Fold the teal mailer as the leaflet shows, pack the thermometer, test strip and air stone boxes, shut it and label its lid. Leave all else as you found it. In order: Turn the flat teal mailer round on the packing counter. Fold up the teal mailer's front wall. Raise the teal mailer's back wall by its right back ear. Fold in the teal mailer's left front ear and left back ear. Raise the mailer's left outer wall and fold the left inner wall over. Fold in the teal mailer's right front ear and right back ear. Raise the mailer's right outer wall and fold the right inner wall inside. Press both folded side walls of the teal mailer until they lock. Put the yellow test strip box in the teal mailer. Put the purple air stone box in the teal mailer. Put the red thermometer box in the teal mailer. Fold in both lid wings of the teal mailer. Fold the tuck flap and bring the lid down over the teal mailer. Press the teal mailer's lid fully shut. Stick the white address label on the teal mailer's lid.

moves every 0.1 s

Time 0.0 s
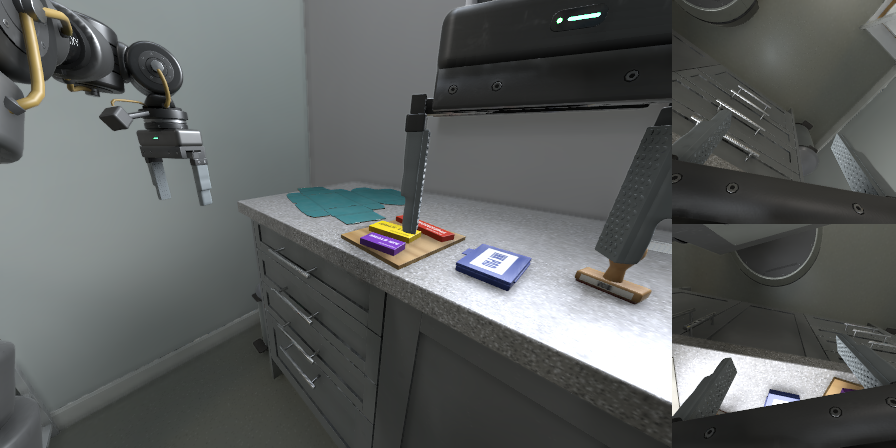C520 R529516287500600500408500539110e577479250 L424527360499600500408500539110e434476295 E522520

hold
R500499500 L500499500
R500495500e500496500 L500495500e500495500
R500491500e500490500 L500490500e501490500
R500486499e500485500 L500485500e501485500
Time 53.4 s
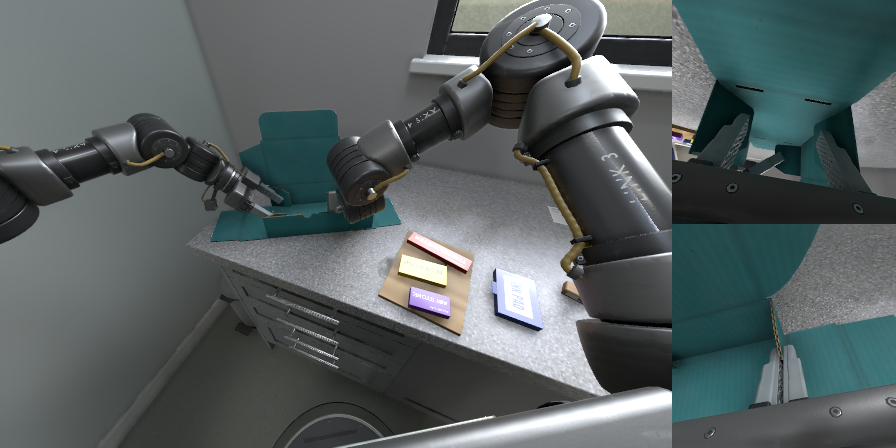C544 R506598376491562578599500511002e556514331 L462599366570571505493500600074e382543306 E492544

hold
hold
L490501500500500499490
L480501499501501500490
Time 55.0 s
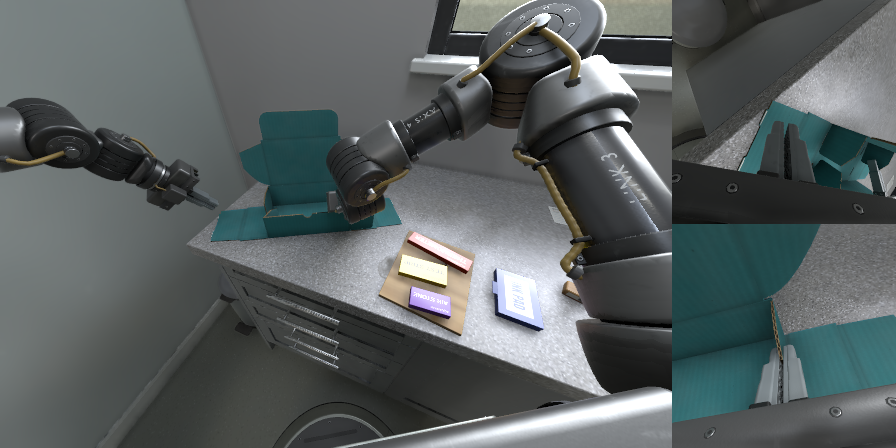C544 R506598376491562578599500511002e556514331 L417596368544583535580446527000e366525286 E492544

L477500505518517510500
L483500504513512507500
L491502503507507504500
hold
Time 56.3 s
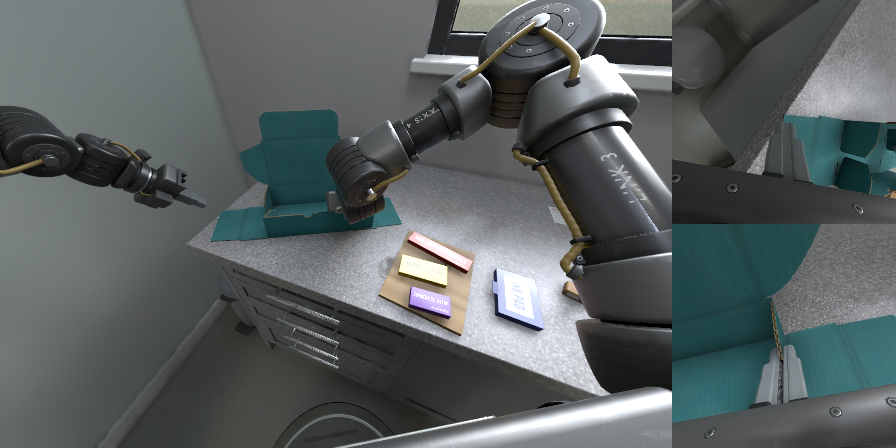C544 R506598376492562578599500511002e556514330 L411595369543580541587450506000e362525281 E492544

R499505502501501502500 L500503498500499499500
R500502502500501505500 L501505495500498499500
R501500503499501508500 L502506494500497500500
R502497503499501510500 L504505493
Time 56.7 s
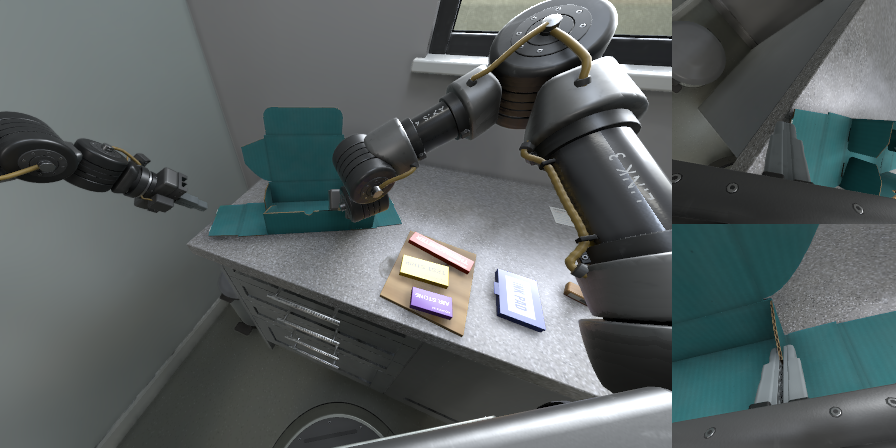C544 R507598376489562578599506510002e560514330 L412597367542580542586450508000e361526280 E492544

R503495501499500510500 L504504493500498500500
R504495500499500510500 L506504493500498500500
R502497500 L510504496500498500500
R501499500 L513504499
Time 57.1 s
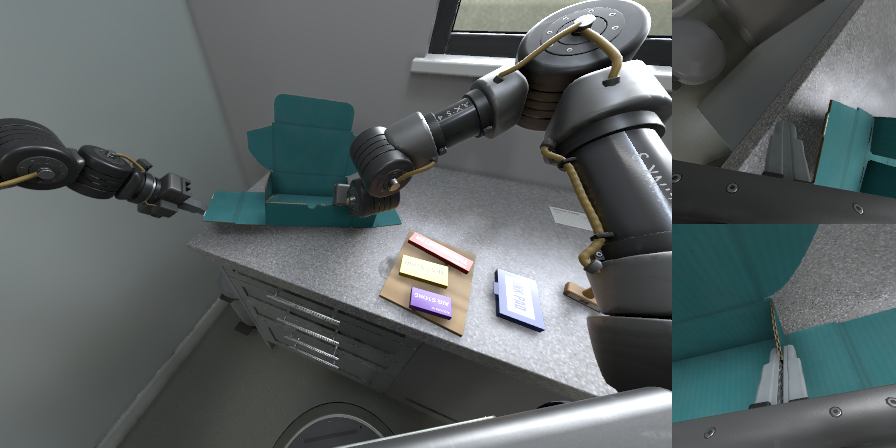C544 R508596376483562577598516509002e567514330 L415599365541580544586450511000e360526279 E492544

L515503501
R499501500 L514501502
R497504500501499496500 L510494502501499500500
R496508499502499491500 L507487502502499500500
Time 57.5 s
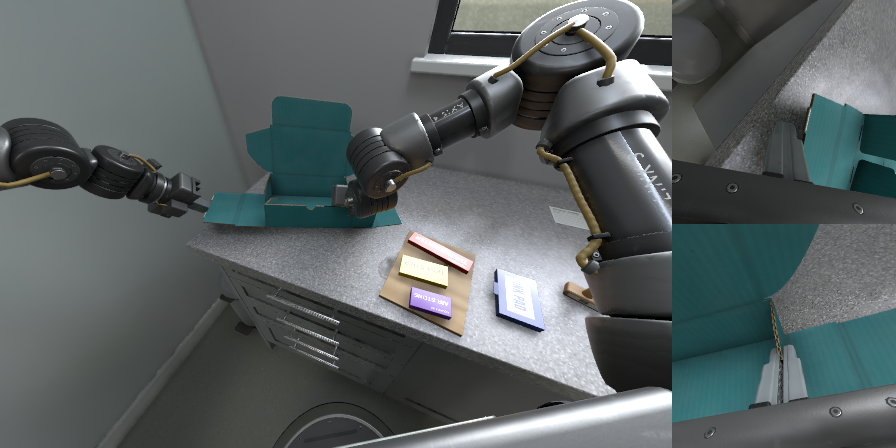C544 R507597376485562577599512510002e566514330 L420598365541580544586450511000e361526281 E492544

R495510499503500488500 L506482503504498500500e503489498
R495510499503500489500 L508480504505497501500
R496508499502500493500 L514476507506496505500
L521472510507496508510
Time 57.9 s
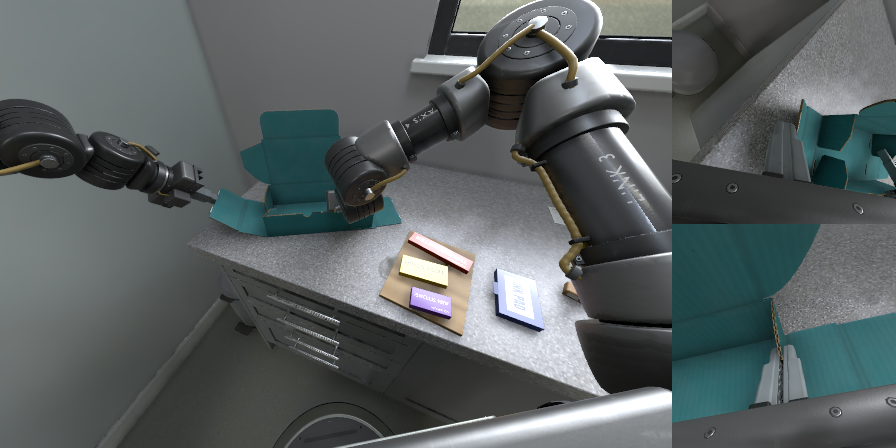C544 R506598376493562578600499510002e556514331 L424589367536578552587453511000e364521281 E492544

L526473512508496513508
L526478511508496516515
L522484510506497516500
L516489508505497513500
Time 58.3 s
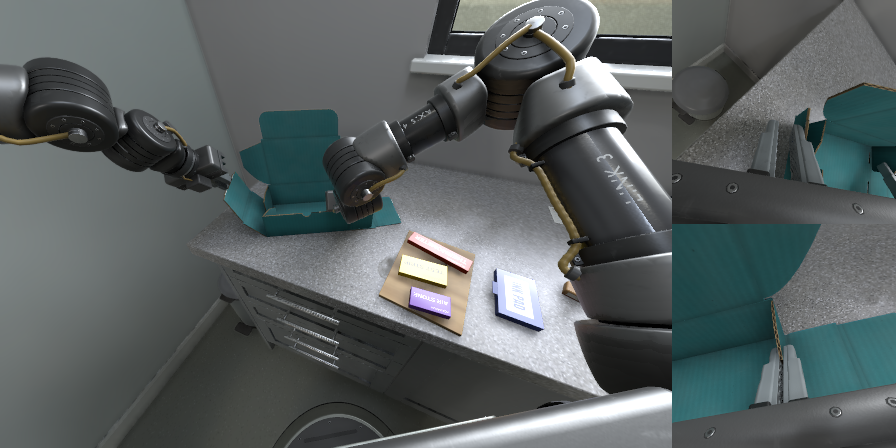C544 R506598376493562578600499509002e555514330 L433580371517578561595470512015e376510288 E492544

L507495505
L502499502501499503500
hold
hold
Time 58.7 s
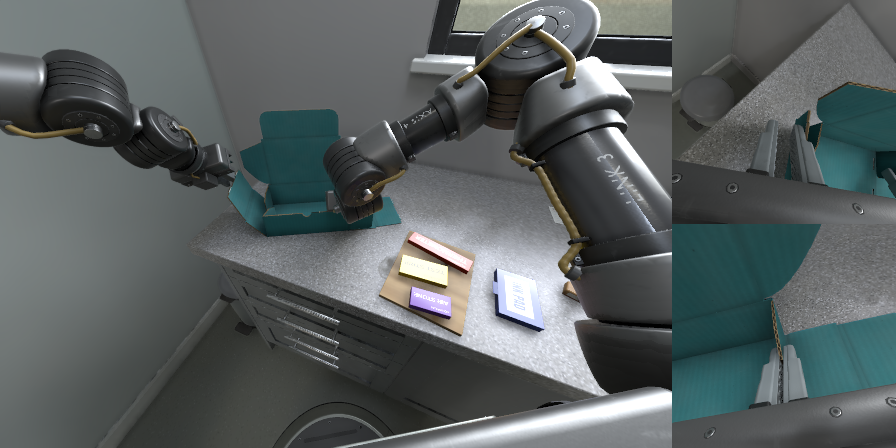C544 R506598376493562578600499510002e555514330 L434579372513577562596474513015e381507290 E492544

hold
hold
hold
L504497504502501504510
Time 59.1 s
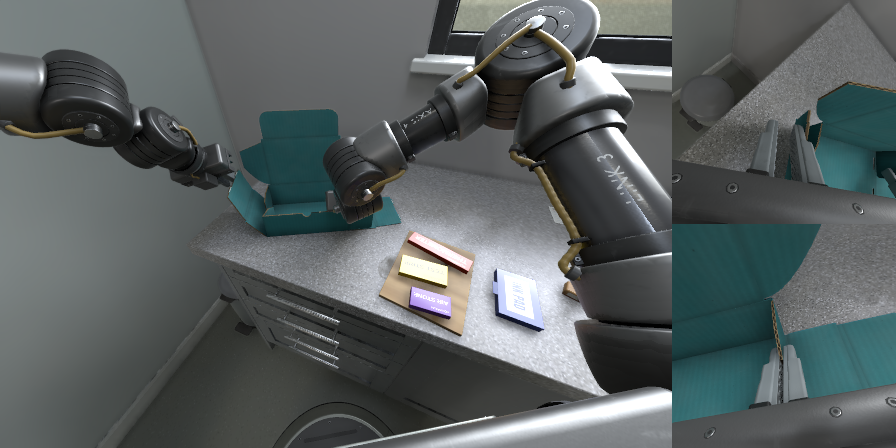C544 R506598376493562578600499510002e555514330 L434579371513577562596474512015e381507290 E492544

L510494507503501509525e525485508
L519490508503500515500
L525490507501500517500
L530496507500500515500
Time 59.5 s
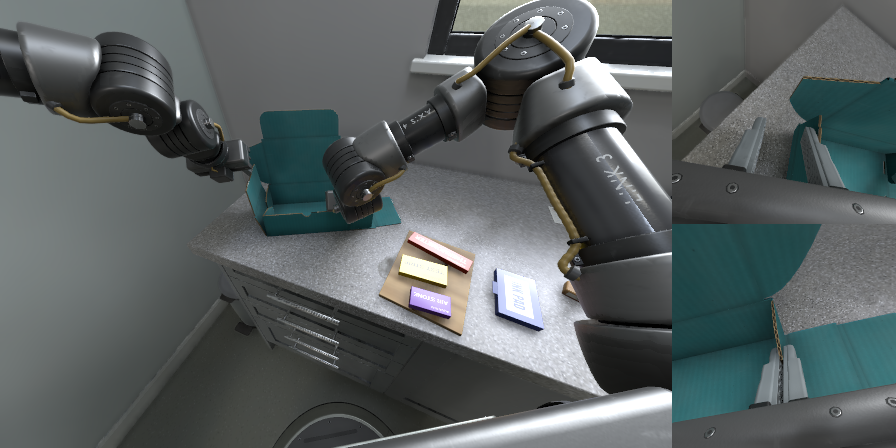C544 R506598376493562578600499509002e555514331 L442575374498576565599493511040e395499294 E492544

L530502507499500510500
L526512506499500506500
L523521506
L518523504
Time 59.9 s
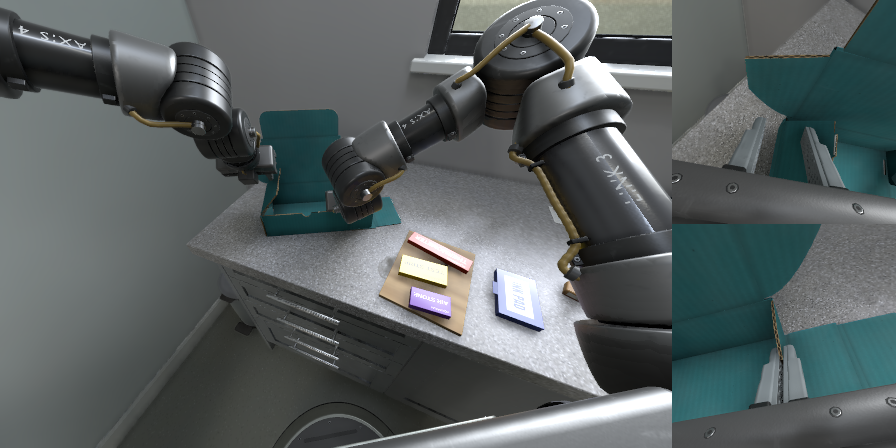C544 R506598376493562578600499509002e554514330 L453579375493576564599500511040e411499300 E492544

L512521503
L506515502
hold
hold
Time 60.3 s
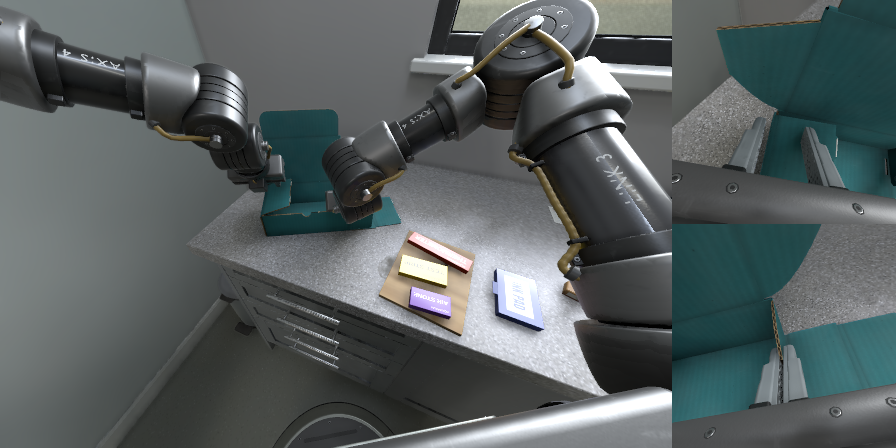C544 R506598376493562578600499509002e554514330 L456584375493576564599500511040e414502303 E492544

hold
L500510501499499502500
L502518500498499505503e516505507
L503524500496500507500e522507509
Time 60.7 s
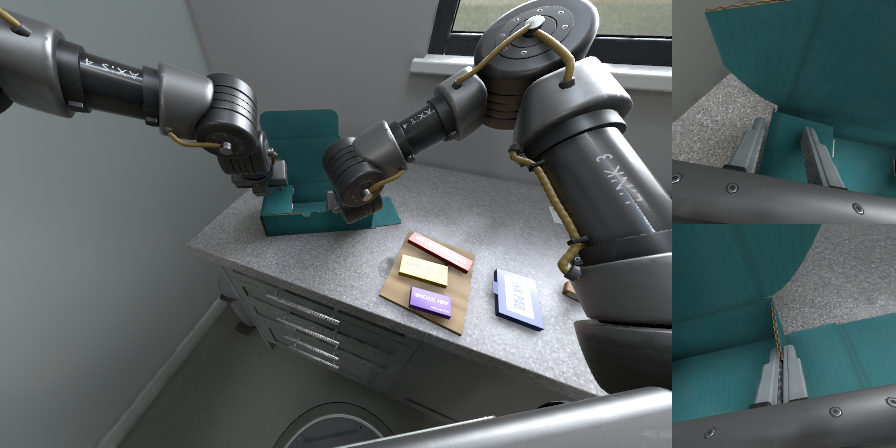C544 R506598376493562578600499509002e555514331 L456587375489576564599504512041e417503305 E492544

Re492502500 L502525499495500508500
L502532499493500509500
R498507501 L499538499491500510491
R499507502 L497536501492501508500
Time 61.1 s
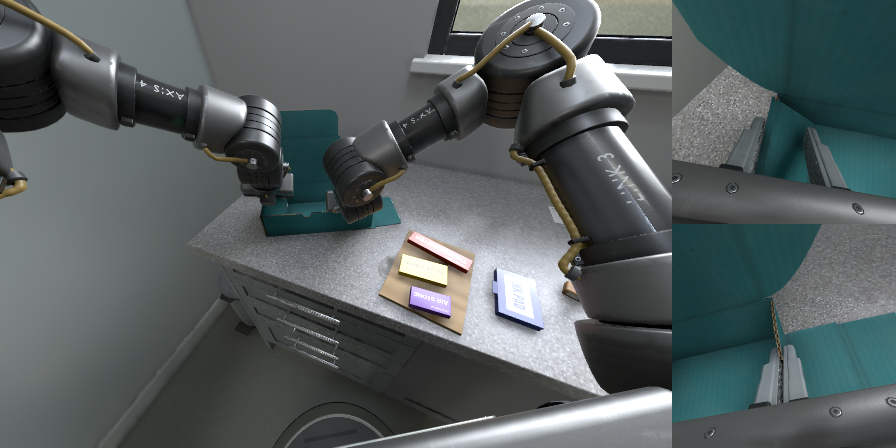C544 R506598376493562578600499510002e554513330 L456595375481579559598516511043e425506308 E492544

L493516501e499512507
R499507502 L491508499
L494509500499499500491
L496504502500499499500
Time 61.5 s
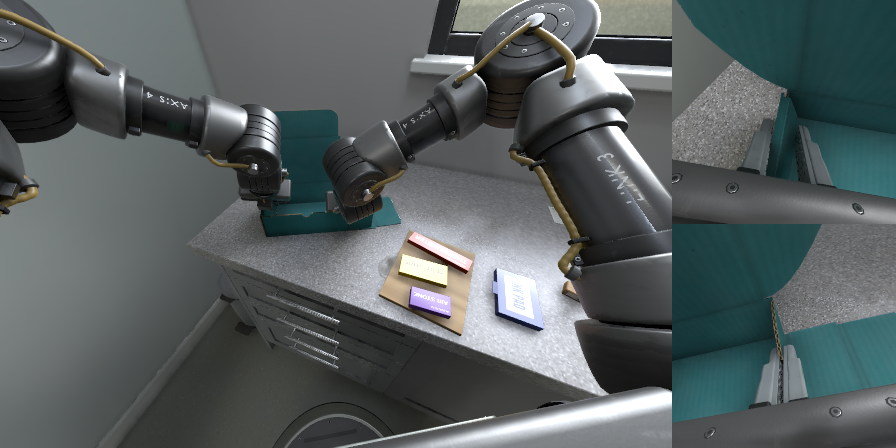C544 R506598376493562578600499510002e554513330 L453598374479579557598518511025e424509310 E492544

L499503502500500498491
L499502502500500496500
L502502502501500493492
L501502502501500491500
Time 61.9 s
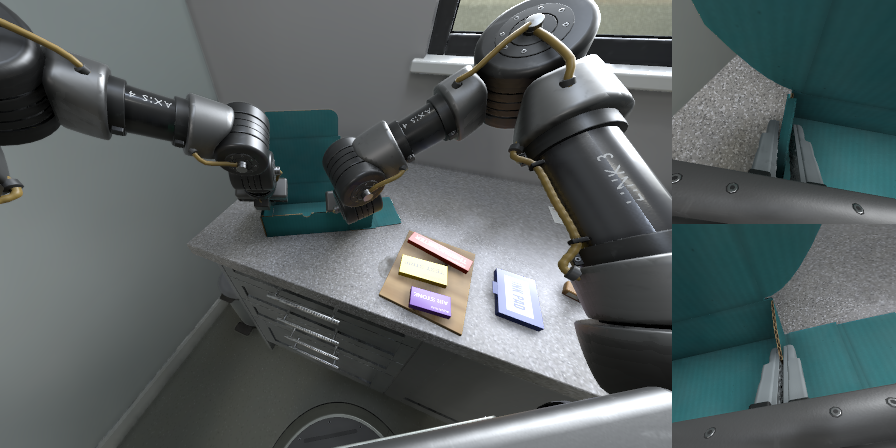C544 R506598376493562578600499510002e554513330 L453598374484580558599512511013e419509310 E492544

L501502502501500491494
L501502502501499491500
R499507502502500499500 L501501502501499493500
L501501502500499496496
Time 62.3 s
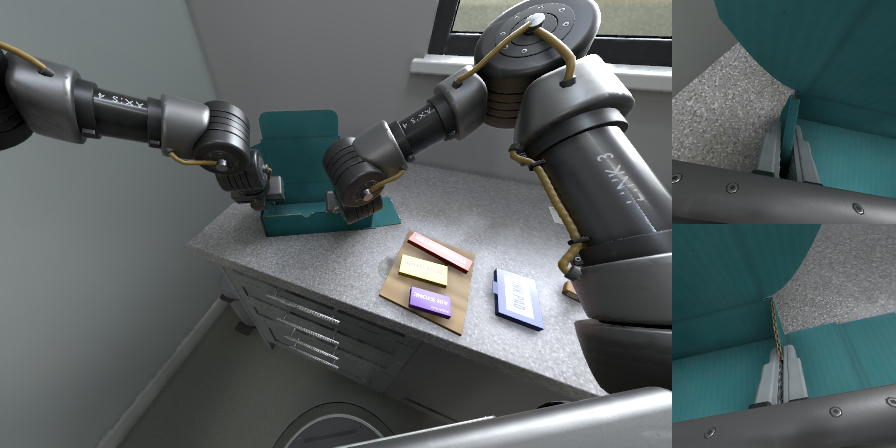C544 R506598376493562578600499510002e554513330 L453598374494580559599499511008e411511308 E492544

hold
L501501502500500498500
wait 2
L499503502499500505507
L498505501498500512500
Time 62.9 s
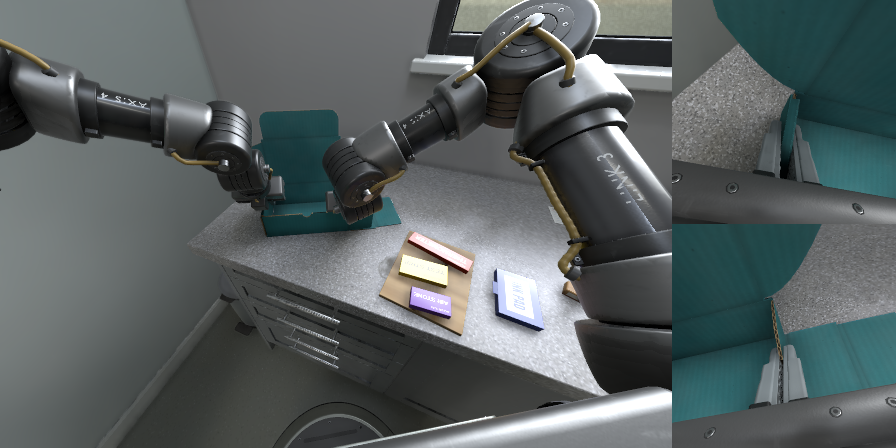C544 R506598376493562578600499509002e555513330 L453598375493580559599501511008e412511309 E492544

L496507501497499518500
L495510501497499520507
L495515501497499516507
L494520501498499513507
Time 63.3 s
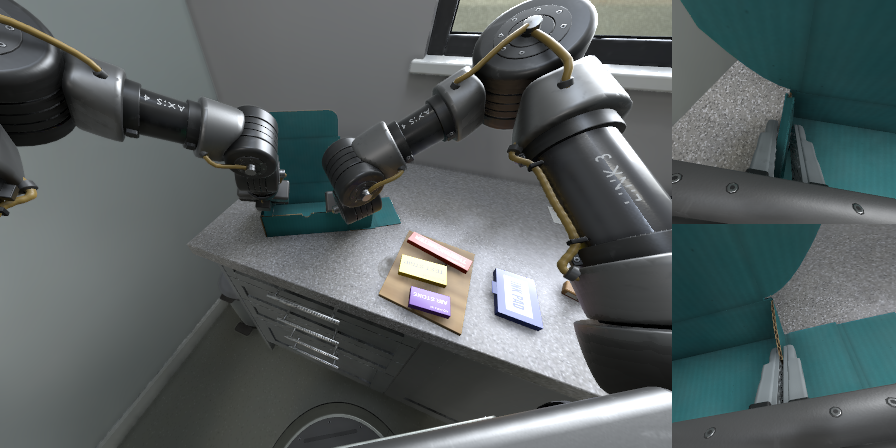C544 R505598377493562578600499509002e554514331 L452599375479579558598518510015e422510311 E492544

L493524501498498509507
L493527501498498505507e514513507
L493528501498498503507
L494525501498499502510
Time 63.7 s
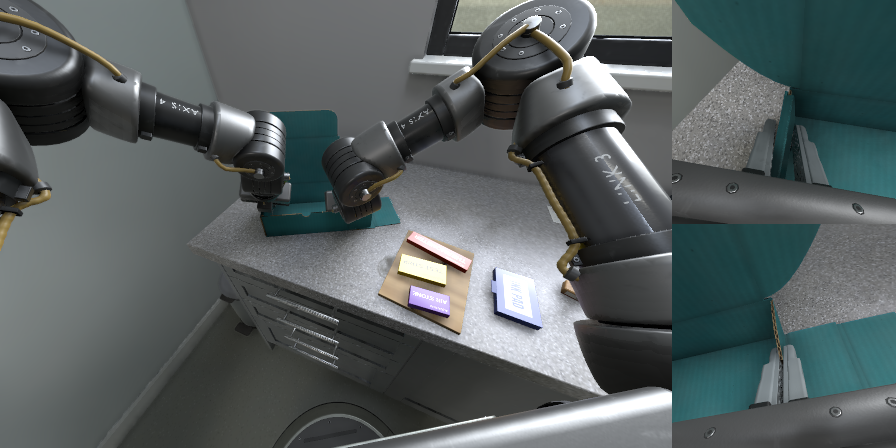C544 R505598377493562578600500509002e554514331 L452599375475578558597523511019e426510312 E492544

L497518502499499496500
L501507504504500489497
L502502505507500484500
L501501505507500484500
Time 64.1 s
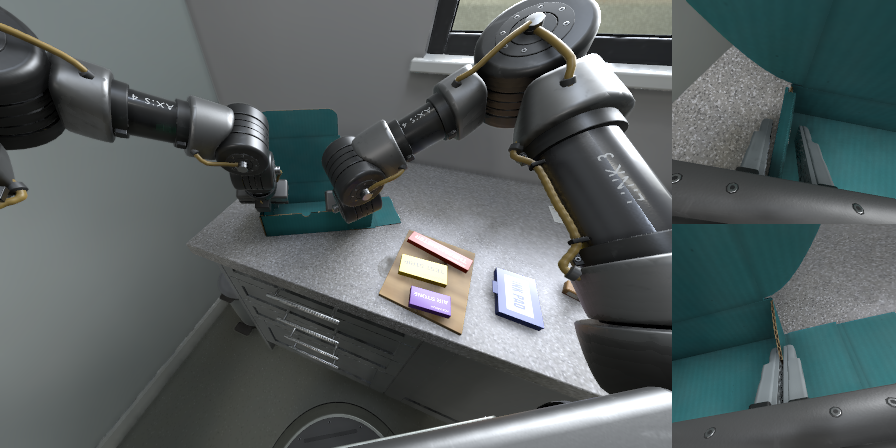C544 R505598376493562578600500509002e554513330 L453600374487582555599508511026e419511310 E492544

L499501504506500489497
hold
L498504503503501499497
hold
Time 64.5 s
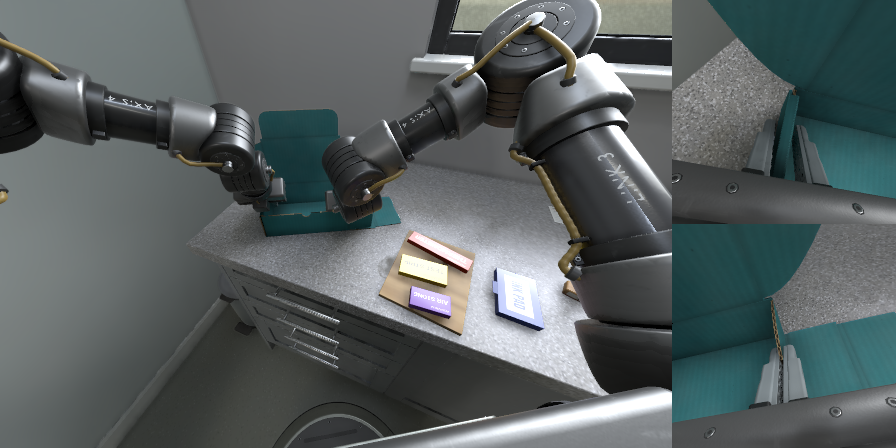C544 R505598376493562578600499509002e554513330 L454600374493581558599501512020e413512309 E492544

L497504502502501500497
hold
L497505502501501500497
hold
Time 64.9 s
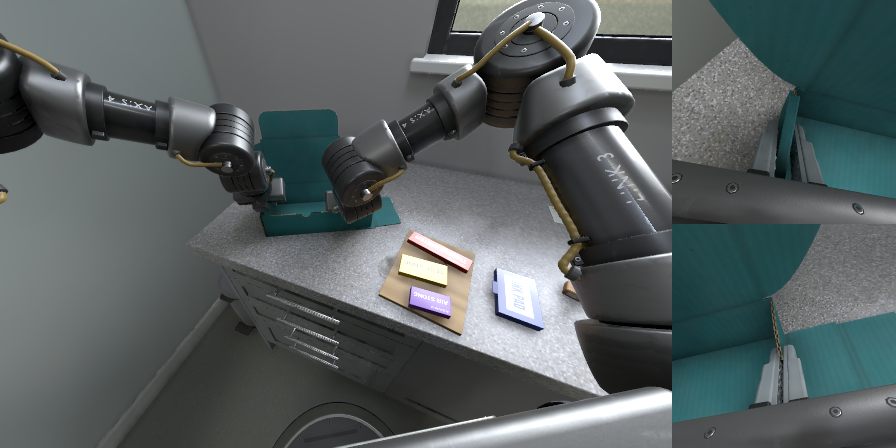C544 R505598376493562578600499509002e554513330 L453600374493581558599501512014e413512309 E492544

L498504502501501500497
hold
L498504502502501500497
hold
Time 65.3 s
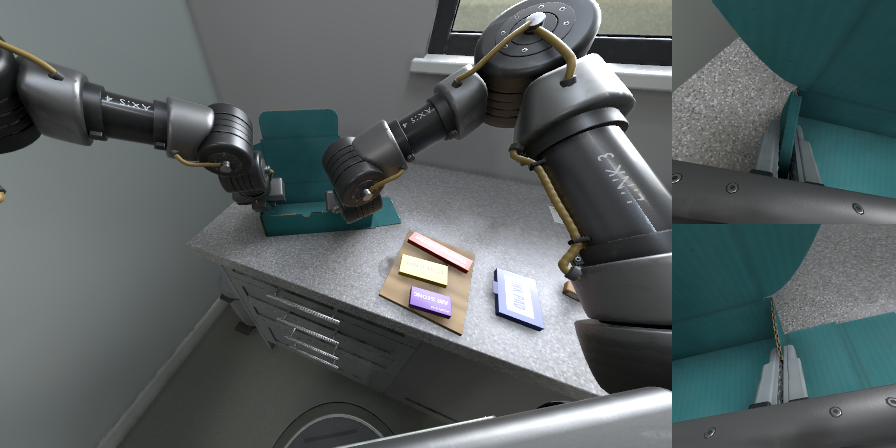C544 R506598376493562578600499509002e554513330 L453600374493581558599500512011e412512309 E492544

L499504502502501500497
hold
hold
R499506502502499499518 L500505503501501502495
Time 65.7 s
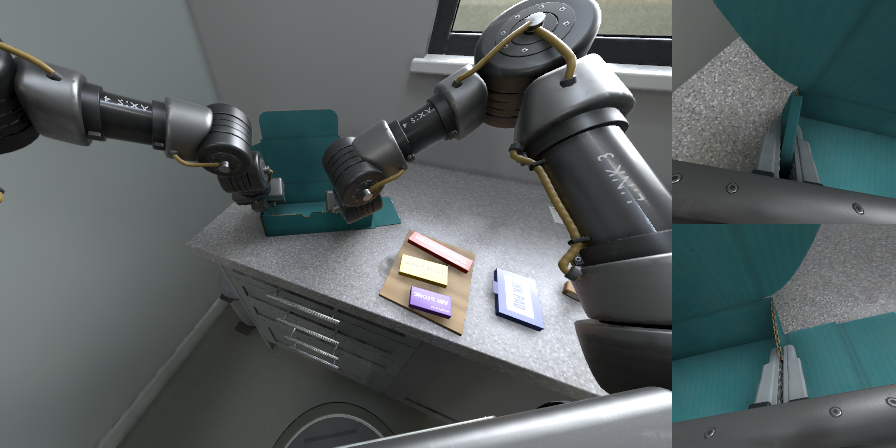C544 R506598376493562578600499509002e554513330 L453600374493581558599500511009e412512309 E492544

R500505502502500499526 L500507503501500503495
R503500499499503502500
R508493494495506506538
R514484490489511511500 L501507503501500502500
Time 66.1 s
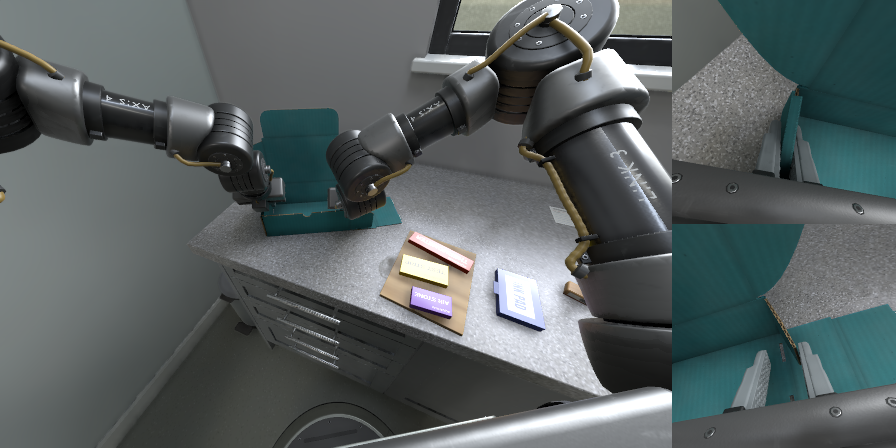C544 R508596374494566575600505504039e557512330 L454600374493581558599501511009e413511309 E492544

R518478489485515515522
R520481491480519519500
R520490493477521521512 L500507502
R519494496475522523500e549503495
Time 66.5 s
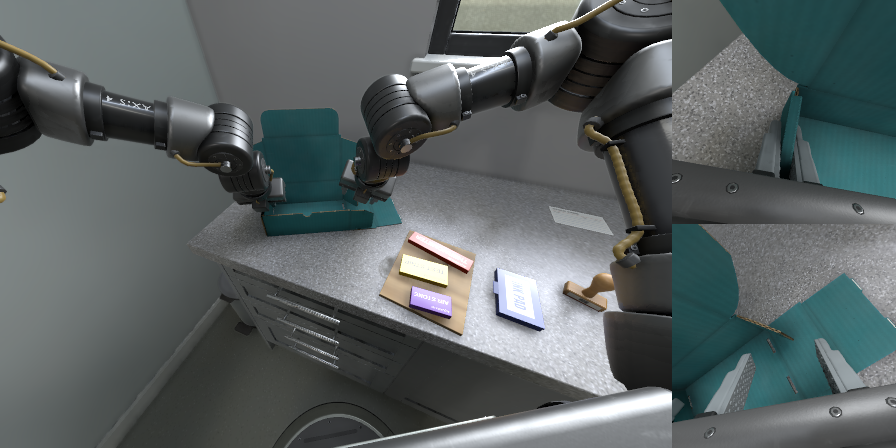C544 R515590370491583556592528473066e574507327 L454600374493581558599501511008e412512309 E492544

R518496496475522523511e548508495
R517496497475522523500e547513495
R516497497475522523510e545518495
R515499497476522523500e543521495
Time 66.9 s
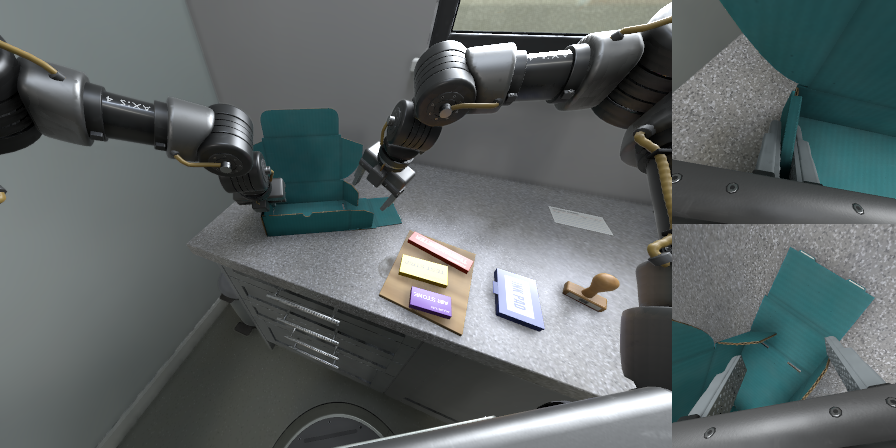C544 R522588368476592530566539436087e592512325 L454600374493581558599501511008e412512309 E492544

R513501497476522523509
R512504498475522523500
R510508499475522523507
R507512499476521523500
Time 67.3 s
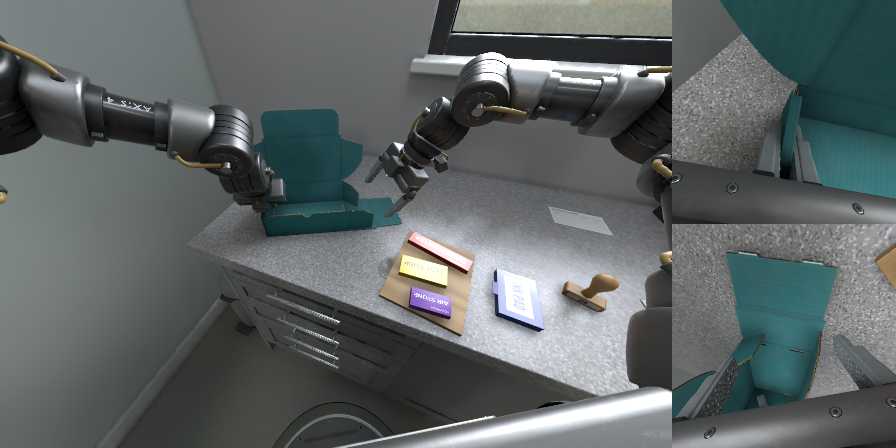C544 R526590367453587510531527409103e608524323 L454600374493581558599501511008e412512309 E492544

R505515499476521523506
R504516500478520521500
R502516500481517518500
R496518500487511512500
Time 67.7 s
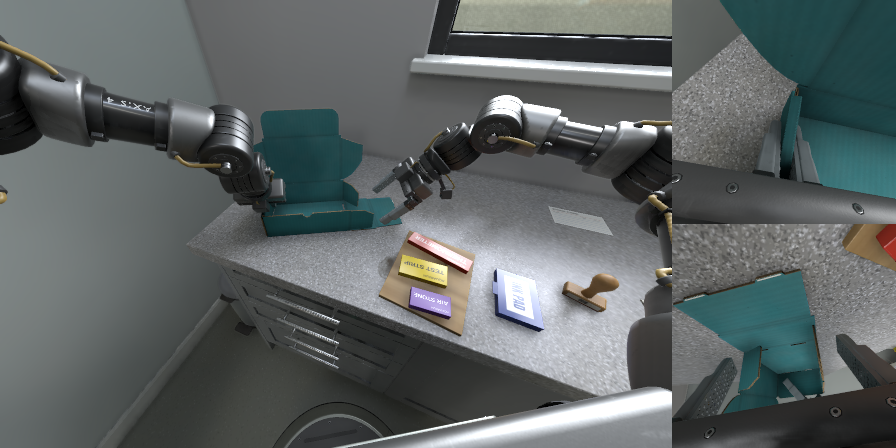C544 R528596366432573502501504400109e619540320 L454600374493581558599501511008e412512309 E492544

R491520500493506507500
R492514501
R496506501499501501500
hold
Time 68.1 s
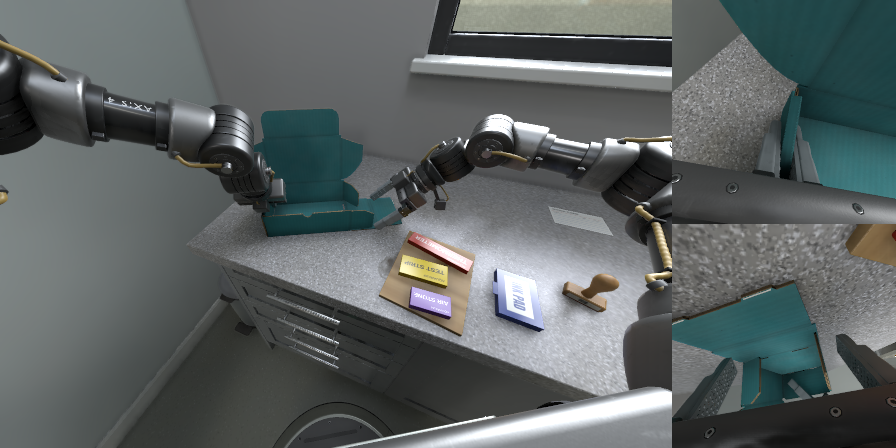C544 R525600366429570502497500400109e620545320 L454600374493581558599501511008e412512309 E492544

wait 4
R500500500
R500499499
hold
hold
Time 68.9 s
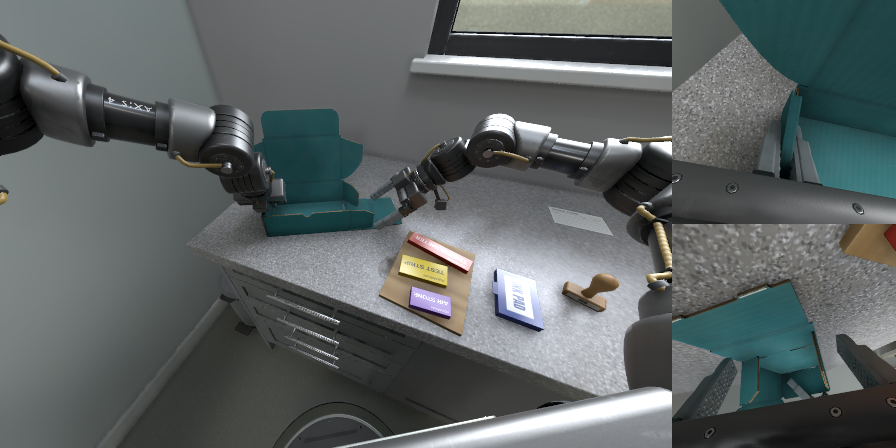C544 R525599365429570502497500400109e620545320 L454600374493581558599501511008e412512309 E492544

hold
R498501505500499500500
R496501509500497500500
R491501512500494500500e482493511
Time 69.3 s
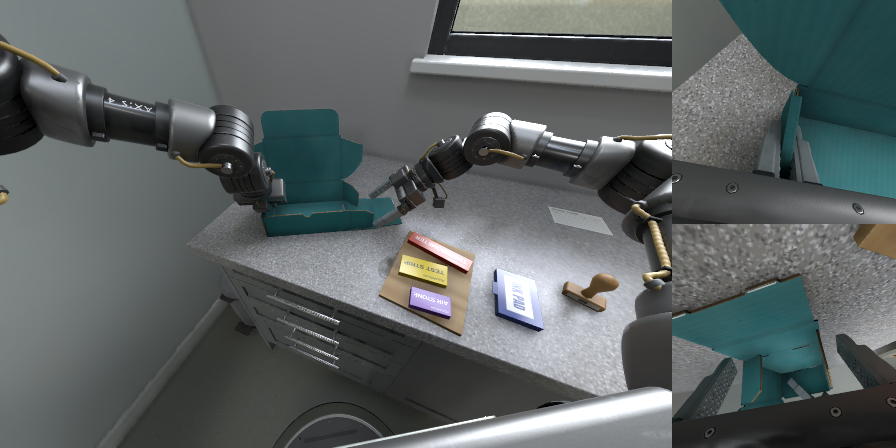C544 R524600367429570500500500400109e619545321 L454600374493581558599501511008e412512309 E492544

R486501513500492500485
R484501512500491500500
R484501510500493500461
R484501505500495500500
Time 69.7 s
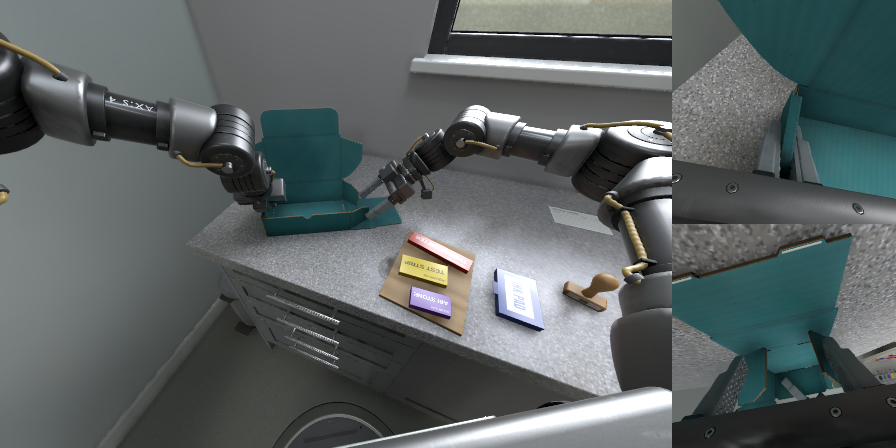C544 R518599371429570492511500401075e610542326 L454600374493581558599501511008e413512309 E492544

R484501501500497500471 L498506501
R484501497500498500500
R484501496500499500490
R482500495500501500500
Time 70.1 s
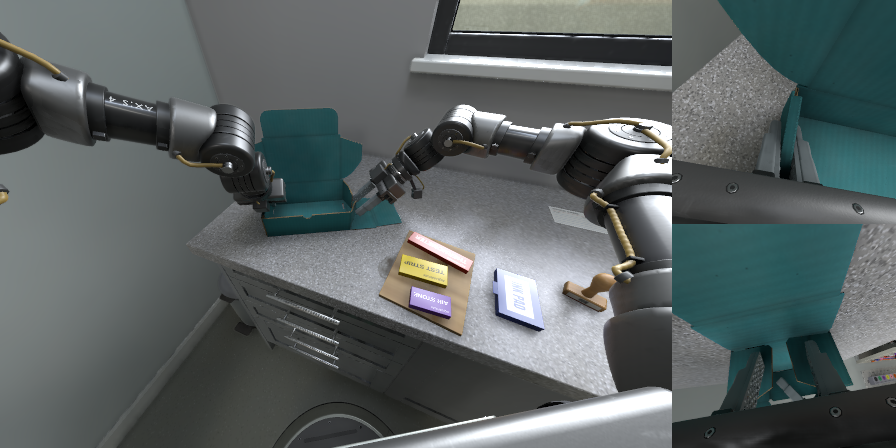C544 R513599370430570490514500401046e605542329 L454600374493581558599501511008e413512309 E492544

R482500496500504500500
R482501498
R482501499500501500511
R481501501
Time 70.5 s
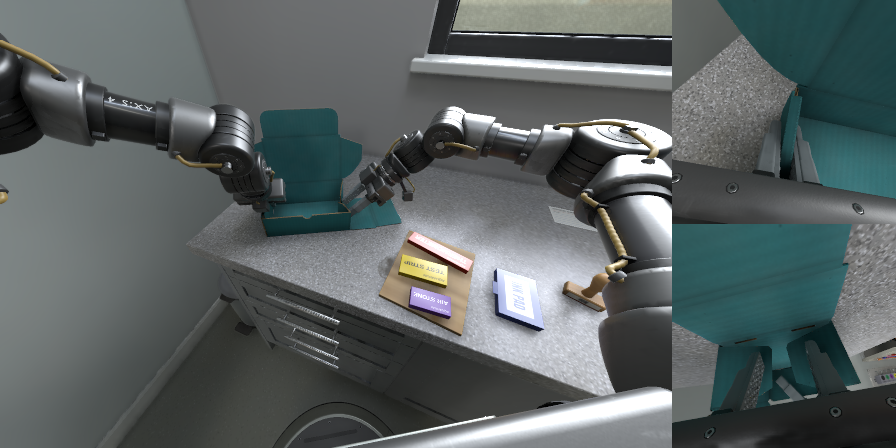C544 R505599369429570492511500401046e602543330 L453600374493581558599501511008e412512309 E492544

R481501503500500500526
R483501503
R487500502500501500508
R492500501
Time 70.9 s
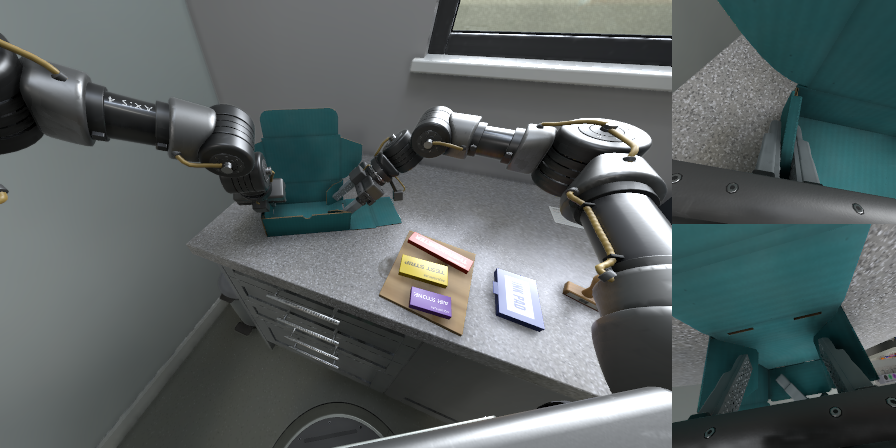C544 R500599369429570493510500401074e597544332 L454600374493581558599501511008e413512309 E492544

hold
R498501501
hold
hold
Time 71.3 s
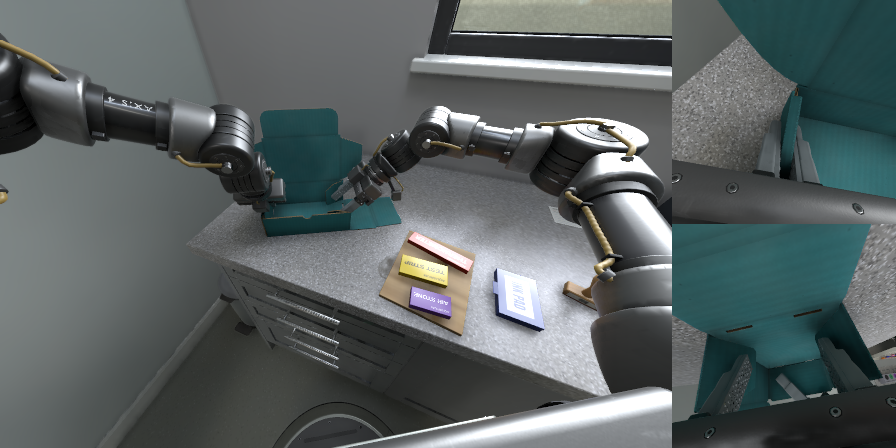C544 R499599369429570493510500401074e597544333 L454600374493581558599501511008e413512309 E492544

hold
hold
R509501501500500500490
R519501501501499500490
R532499501506494498490e521489490
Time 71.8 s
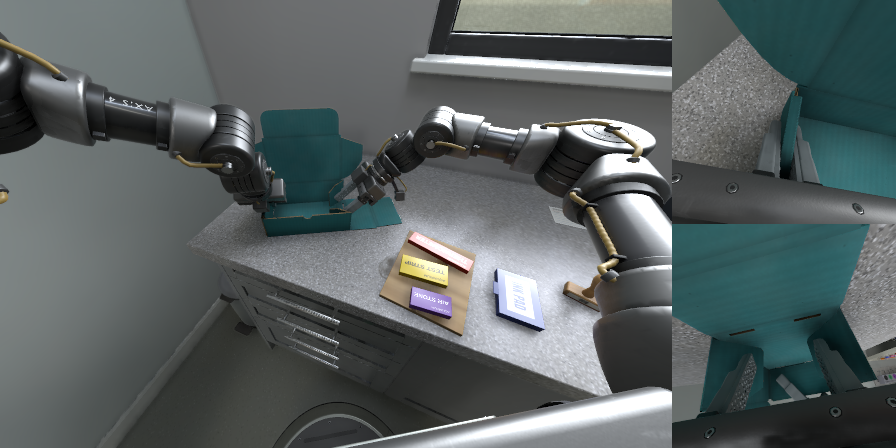C544 R502599369429570493510501401063e600544332 L454600374493581558599501511008e413512309 E492544

R538497502513489496472
R538494505521482493500
R536494507527477491482
R535495509531474490500
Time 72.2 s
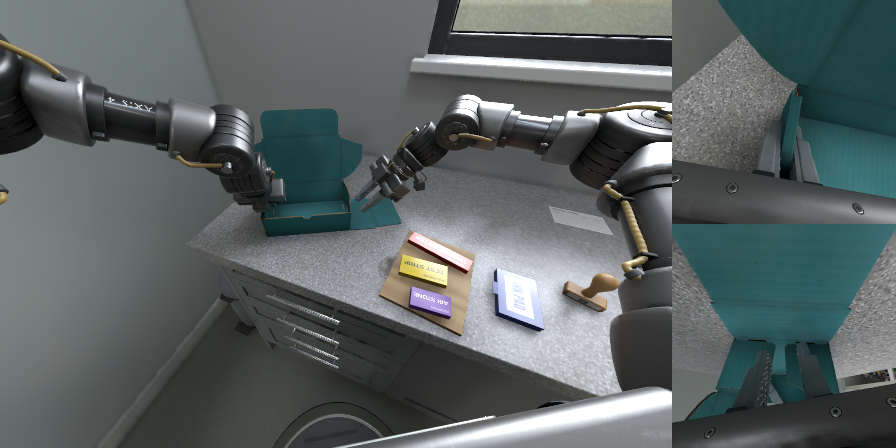C544 R517597370436577497533524409027e606536327 L454600374493581558599501511008e413512309 E492544

R535499511532473490491
R535500512532473490500
R535501513531473490492e516484485
R534500513531474490500
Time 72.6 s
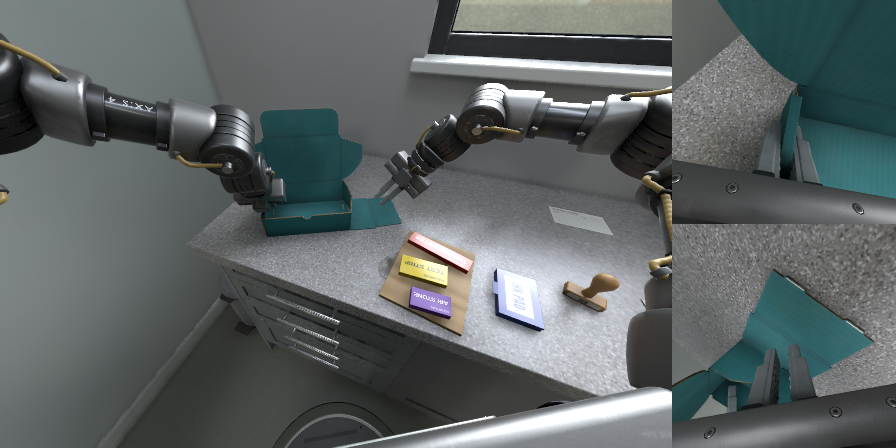C544 R531597375446583511566551445010e612528322 L454600374493581558599501511008e413512309 E492544

R534500513531474490496
R531499511528476491500
R528499511525478492495
R521499509520483494500
